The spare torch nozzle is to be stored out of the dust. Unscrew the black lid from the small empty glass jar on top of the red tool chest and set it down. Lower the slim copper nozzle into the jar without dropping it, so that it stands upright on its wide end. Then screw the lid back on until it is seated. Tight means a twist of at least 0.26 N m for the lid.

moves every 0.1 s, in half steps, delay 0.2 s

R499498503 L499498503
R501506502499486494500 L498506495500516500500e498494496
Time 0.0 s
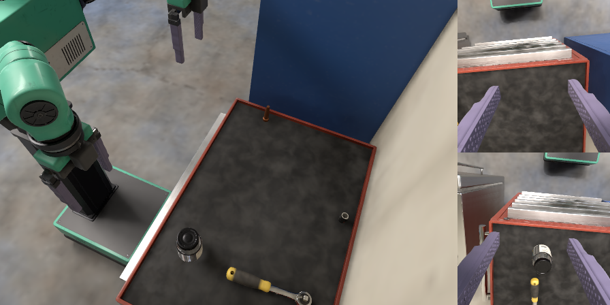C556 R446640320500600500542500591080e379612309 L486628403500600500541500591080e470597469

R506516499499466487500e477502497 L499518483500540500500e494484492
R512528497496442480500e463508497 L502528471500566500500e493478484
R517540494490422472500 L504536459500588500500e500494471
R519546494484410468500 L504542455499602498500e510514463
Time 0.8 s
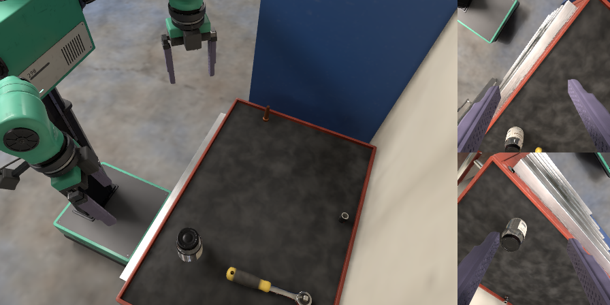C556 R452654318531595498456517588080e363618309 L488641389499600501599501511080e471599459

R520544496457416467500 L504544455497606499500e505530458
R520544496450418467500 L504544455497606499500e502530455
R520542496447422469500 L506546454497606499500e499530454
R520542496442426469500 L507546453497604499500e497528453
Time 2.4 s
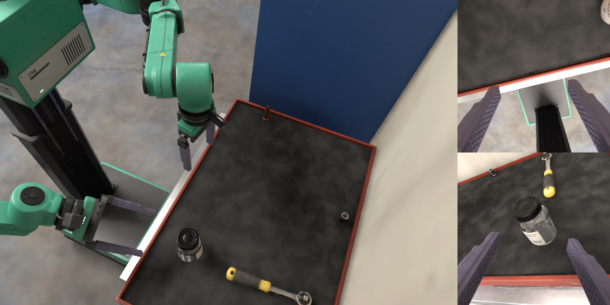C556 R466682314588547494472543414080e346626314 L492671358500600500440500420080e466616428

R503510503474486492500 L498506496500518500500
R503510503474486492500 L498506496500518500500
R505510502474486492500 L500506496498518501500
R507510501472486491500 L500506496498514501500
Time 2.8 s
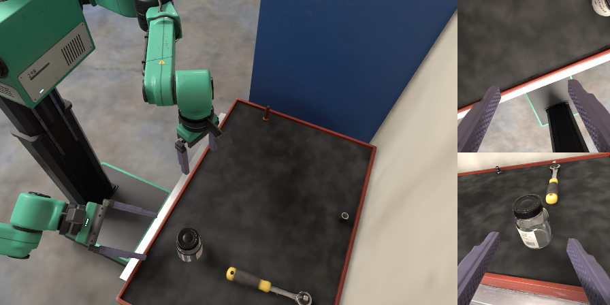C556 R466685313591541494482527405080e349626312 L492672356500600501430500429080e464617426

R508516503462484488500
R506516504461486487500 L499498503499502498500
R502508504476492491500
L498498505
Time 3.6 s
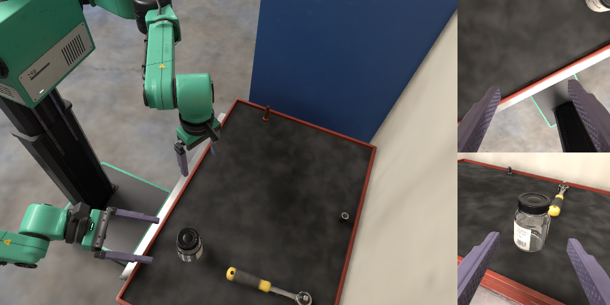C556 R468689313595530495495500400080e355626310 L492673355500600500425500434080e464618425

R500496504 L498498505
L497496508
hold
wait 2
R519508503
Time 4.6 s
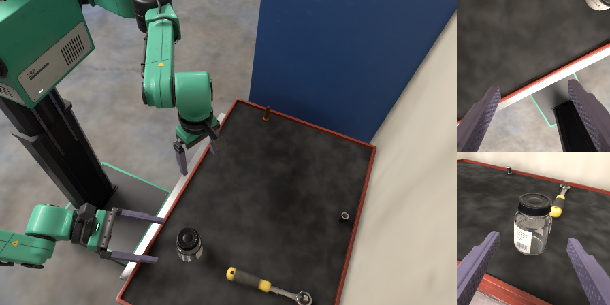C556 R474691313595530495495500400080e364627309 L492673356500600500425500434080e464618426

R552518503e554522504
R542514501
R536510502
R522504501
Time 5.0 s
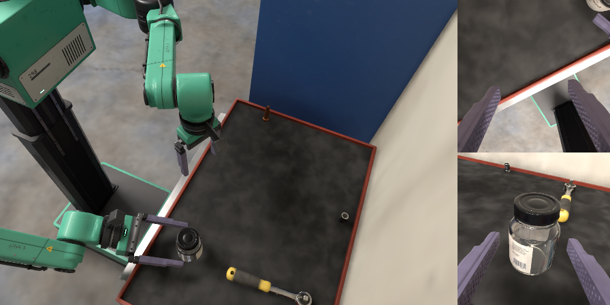C556 R487697313595530495495500400080e376631309 L492673355500600500425500434080e465617426

hold
hold
R497498503501500502460
R497498503501500502460
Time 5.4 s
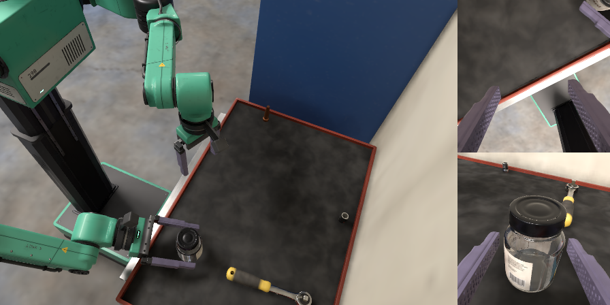C556 R491698312595530495495500400080e379632309 L492673355500600500425500434080e464617426

R499498503500500500460
R499498503500500500460
R499498503500500500490
R499498503498500501490
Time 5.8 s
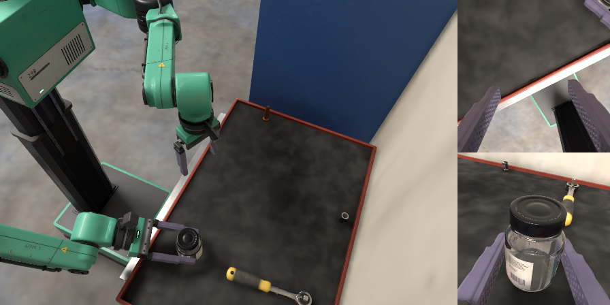C556 R491698312595531495495501400059e379632309 L492673355500600500425500434080e464617426

R499498503498500501490
hold
hold
hold
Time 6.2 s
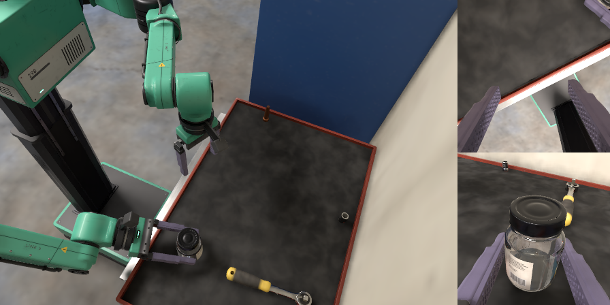C556 R491698312595531495495500400059e379632309 L492673355500600500425500434080e464618426

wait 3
R497498503
hold
R497500503
hold
R497500503500500500500
R498496505
R499482512
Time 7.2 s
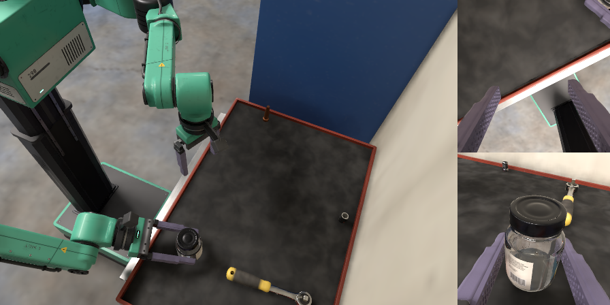C556 R491698312595531495495500400059e379632309 L492673355500600500425500434080e464617426

R502466525
R507464560499502498500
R509476594499504498500e520512504 L498498505500500500500
R512488611499506498500
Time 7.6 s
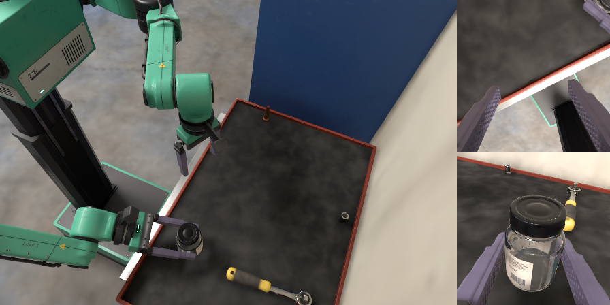C556 R491693318595532495494500400059e377632309 L492673355500600500425500434080e464618426

R514496614499508498500
R512500615
R509502610500506500500
R506510587
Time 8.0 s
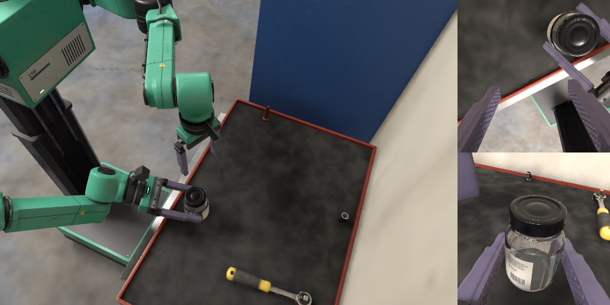C556 R495692342595531491490500401059e387636312 L492673356500600500425500434080e464618425

R504520562500504500500e547522527
R501522532
R500520511
R499512503
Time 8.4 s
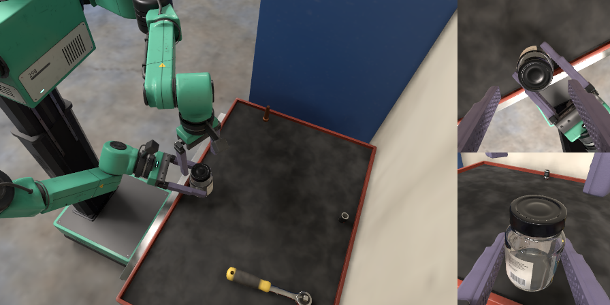C556 R496696355594531487487501401059e397641317 L492673356500600500425500434080e464617425

hold
hold
hold
L499514503
L499530503
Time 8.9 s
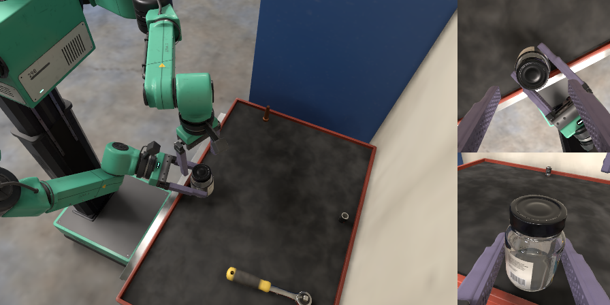C556 R497698355594531488487501401059e397642317 L492673355500600500425500434080e464617425

L499542503
L500546504
L499542503
L499534503
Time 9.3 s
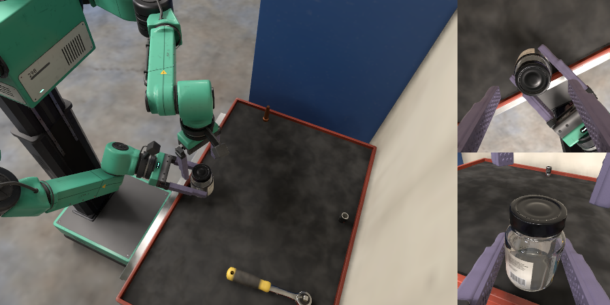C556 R496698355594531488487501401059e397642317 L492680355500600500425500434080e464622425

L497518503500500500500
hold
hold
L499498503500500500460
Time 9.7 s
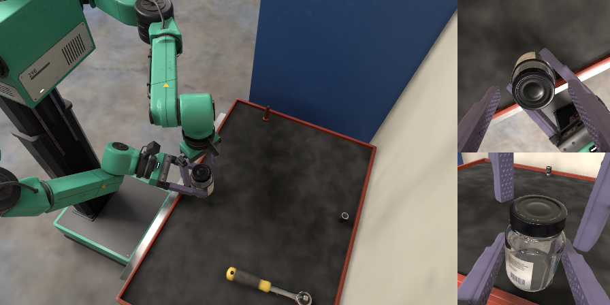C556 R496698355594531488487501401059e397642317 L492686355500600500425500434080e464624425

L499498503500500500460
L497498503500500500460
L497498503500500500460
L499498503500500500460
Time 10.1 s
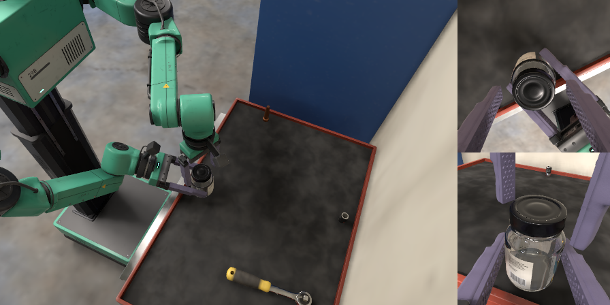C556 R496698355594531488487501401059e397642317 L493686355500600501425500434050e464624425

L499498503500500500490
L499498503500500500490
L499498503500500500490
hold
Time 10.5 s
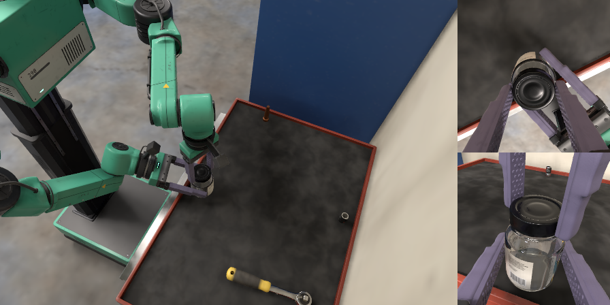C556 R496698355594531488487501401059e397642317 L493686355500600501425500434050e464624424

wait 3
L497498503499454498500
L497498503499408498500
L499498503500386500500e497496499
L499500503500384500500
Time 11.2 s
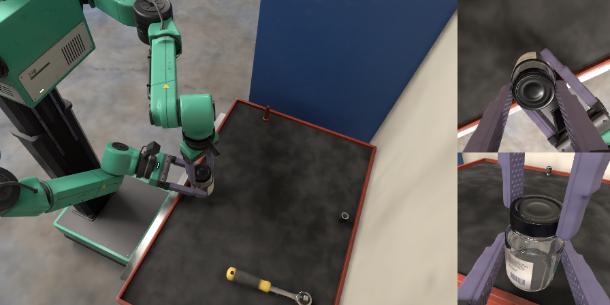C556 R496698355594531489488501401059e397642317 L492686355500600500441500419050e464624425

L500500504502386499500
L500500504502388499500
L500500504502388499500
L498500505502388499500e498498495
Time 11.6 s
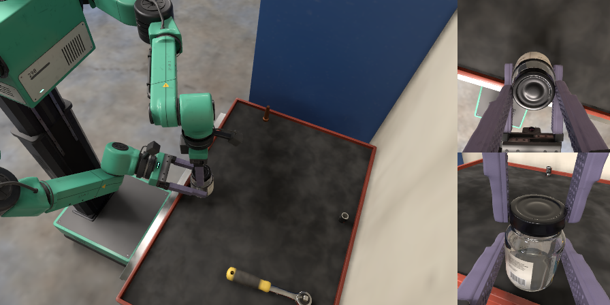C556 R496698355594531488487501401059e397642317 L492686355500600500520500402050e464624425

L498500505502388499500
L498500505501388502500
L498500505501388502500
L498502505503388501500e494496492
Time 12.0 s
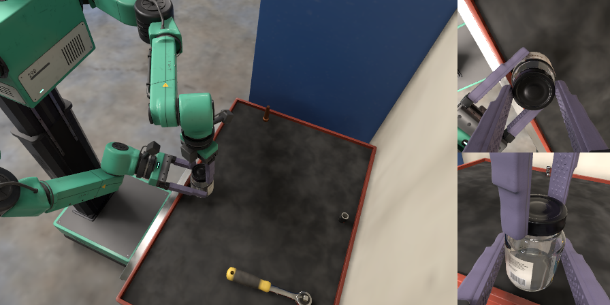C556 R496698355594531488487501401059e397642317 L493686355500600500586500448050e464624425

L498502505503388501500
L496502506501386502500
L496502506501386502500
L496502506501388502500
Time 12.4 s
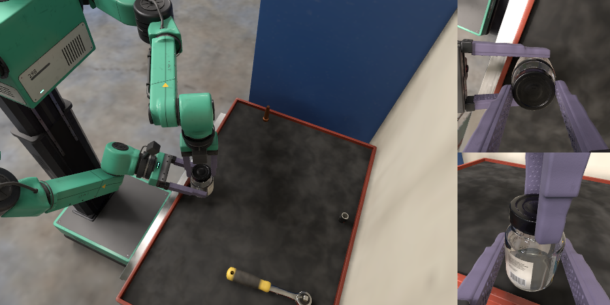C556 R496698355594531488487501401059e397642317 L493686355501600500596500528050e464624425

R498498501500500500500 L496502506501388502500
L495502504501388502500e496502495
L495504504501388502500
L495504504501388502500
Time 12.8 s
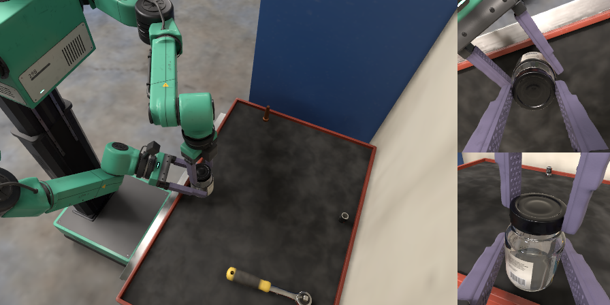C556 R496698355594531488487500401059e397642317 L493686355500600500544500590050e464625425

L497504503501388502500e496500495
L497504503501388502500
L497504503500388500500
L497504503500396500500
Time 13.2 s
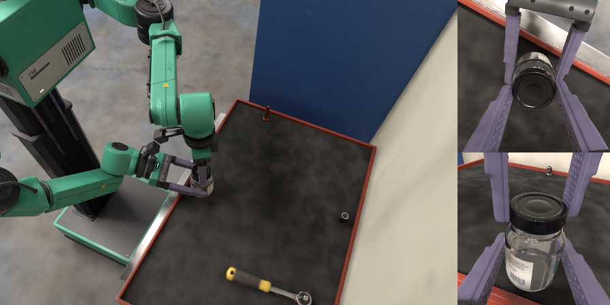C556 R496698355594531488487501401059e397642317 L493686355500600500464500593050e464624424

L497496503500434500500
L497490503500474500500
L496482502
L496480502
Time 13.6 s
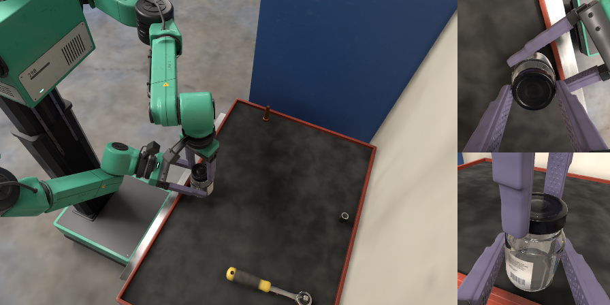C556 R496698355594531488487500401059e397642317 L493685356500600500418500557050e464625425

L497486503
hold
hold
hold
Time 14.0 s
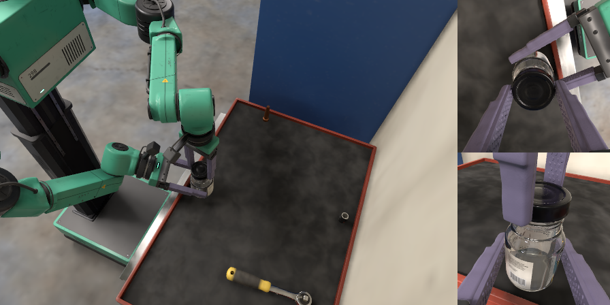C556 R496698355594531488487500401059e397642317 L493682355500600500417500556050e464624425

L506490513
L518482525
L538484546e519486529
L555498563
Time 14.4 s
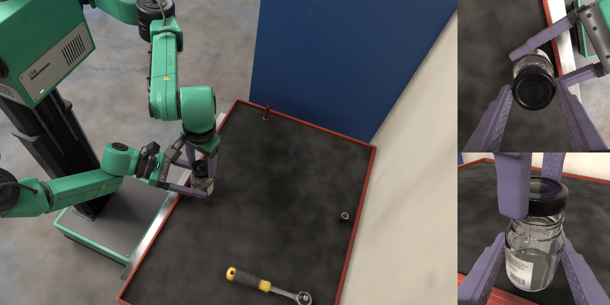C556 R496698355594531488487501401059e397642317 L495681357500600500417500556050e465623427

L552530562
L536560547
L518582525
L503588507
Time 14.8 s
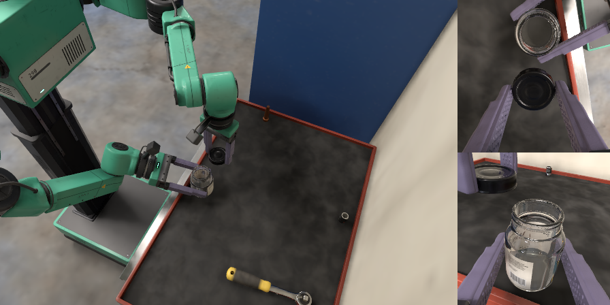C556 R496698355594531488487500401059e397642317 L505686369499600500417500556050e470625434

L498574501
L496554502
L497536503
L497522503500500500516
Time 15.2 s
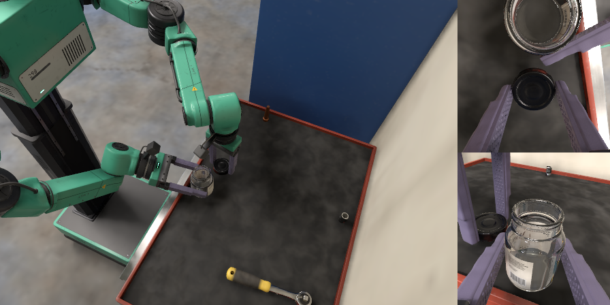C556 R496698355594531488487501401059e397642317 L506702369500600501417499556050e468633433

hold
hold
hold
hold
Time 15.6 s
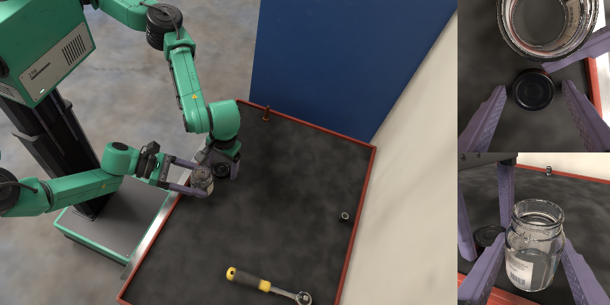C556 R496698355594531488487501401059e397642317 L506706369500600501417499556066e467634432

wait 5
L497480503
L497458503499500498468
L501434508e513466514
L507420521
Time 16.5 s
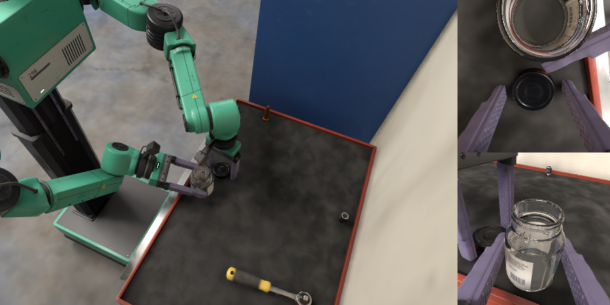C556 R496698355594531488487501401059e397642317 L506703369500600501417500556066e468633434

L524432544
L542458569
L552480582498500501500
L556494587
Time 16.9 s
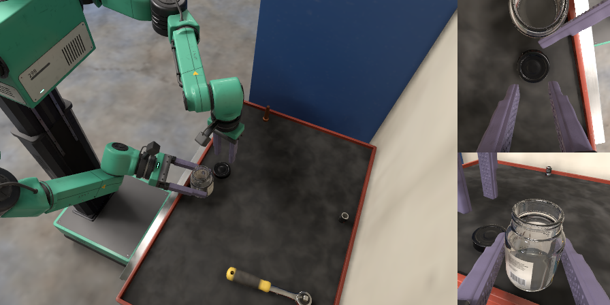C556 R496698355594531488487501401059e397642317 L510689375501600500417501556034e472626442

L556498587499500498500e510496546
L555500585e507494536
L555498585501500497500e502496534
L554498586e502496525
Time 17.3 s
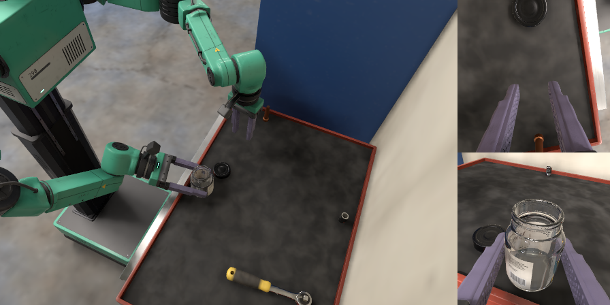C556 R497698355594531488487500401059e397642317 L523688393501600499417502556034e475625453

L553498584e499498518
L550498578499500498500
L539498564
L526498543
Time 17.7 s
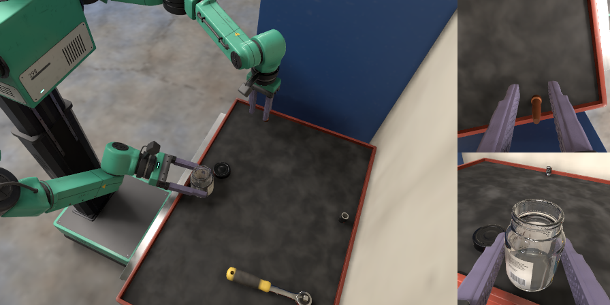C556 R496698355594531488487500401059e397643317 L535688410502600499417502556034e475625458

L512498521
L501498506
hold
hold
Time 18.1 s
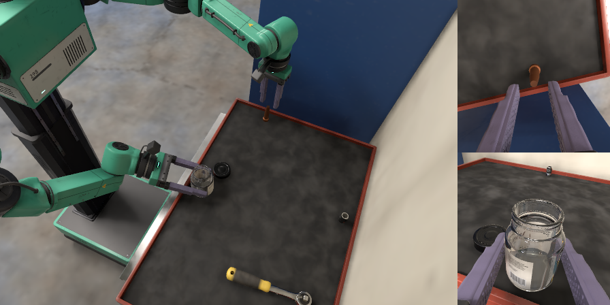C556 R497698355594531488487500401059e397642317 L541688418502600499418503557034e475625458

hold
hold
L496498500
L495498498
hold
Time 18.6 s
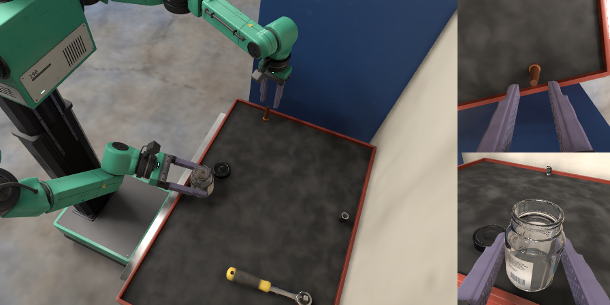C556 R496698355594531488487500401059e397642317 L541688418503600499417503556034e475625458

hold
hold
L495508502
L494514501499500498500
L494518501
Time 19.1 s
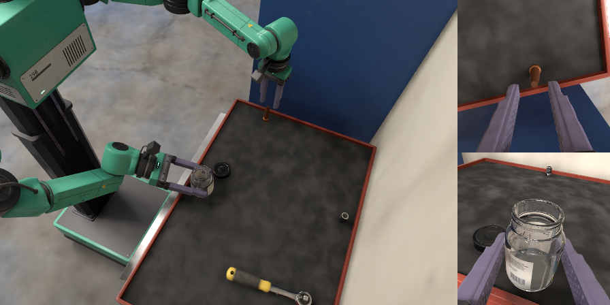C556 R496698355594531488487500401059e397642317 L541688417503600499418503556034e475626458

L494516501
L494510501
hold
L496498502
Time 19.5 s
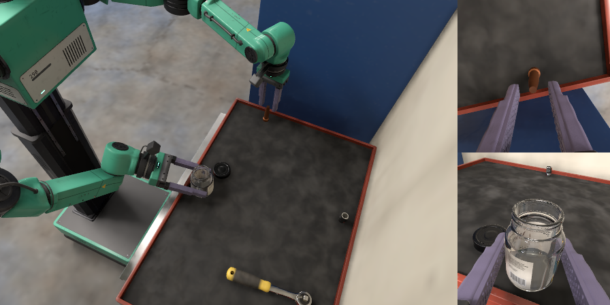C556 R496698355594531488487500401059e397642317 L540692417503600499418503557034e475627459

L496498502502500499466
hold
hold
hold
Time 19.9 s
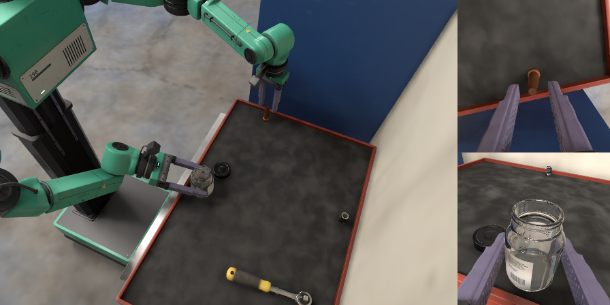C556 R496698355594531488487500401059e397642317 L540692417503600499418503557033e475627459

hold
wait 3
L495478498
L489462490
L470454467
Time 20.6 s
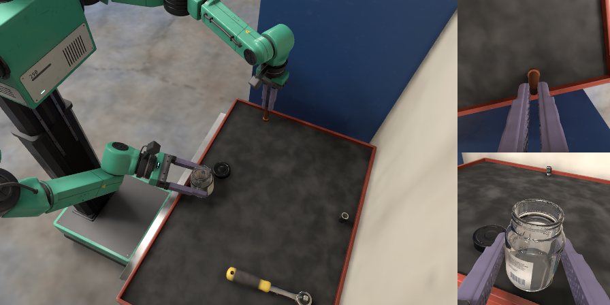C556 R496698355594531488487500401059e397642317 L540692417503600500418503557009e475627459

L452456441
L441462426501500502500e499482478
L436466421e501482469
L436470419499500503500e498486466
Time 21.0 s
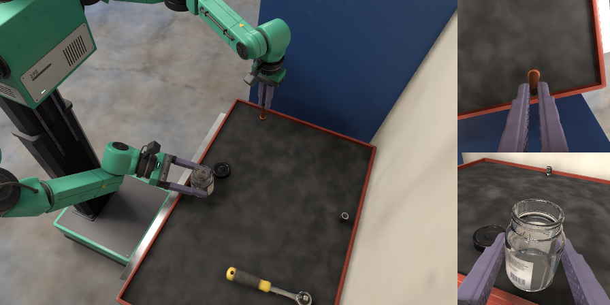C556 R497698355594531488487500401059e397642317 L533683408504600499418504557009e476623459

L436472421
L436470421499500503500
L436470421
L438470420501500502500
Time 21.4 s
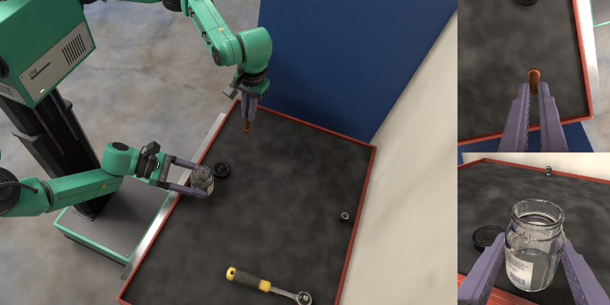C556 R496698355594531488487500401059e397642317 L520677391503600499417502556009e475621451

L438470420
L436470421e480482435
L437470423498500501500e476480432
L440478424e468486429
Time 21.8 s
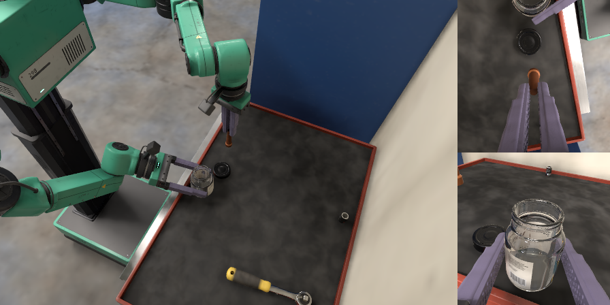C556 R496698355594531488487501401059e397642317 L507671374501600500417501556009e471618439

L441488428499500503500e462492425
L457502447
L474512470
L490512491
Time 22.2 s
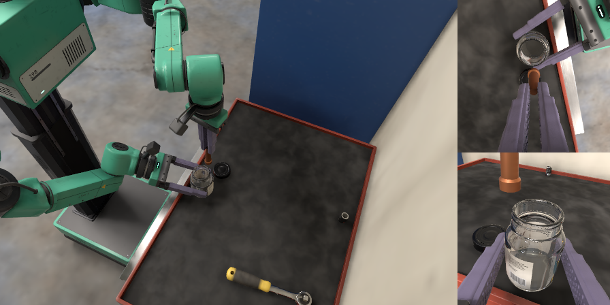C556 R496698355594531488487501401059e397642317 L494667358500600500417499556009e464616425

L497504503
hold
hold
hold
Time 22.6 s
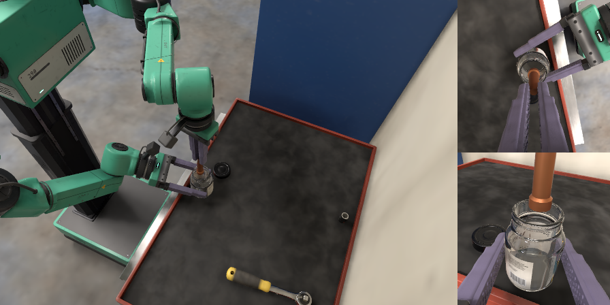C556 R496698355594531488487500401059e397642317 L492670355500600500417500556009e464617424

hold
hold
L500498504
hold
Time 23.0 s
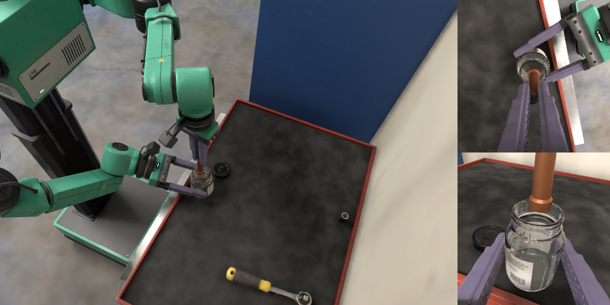C556 R496698355594531488487501401059e397642317 L492670355500600500417500556009e464617424

L498498505
hold
hold
L497516503
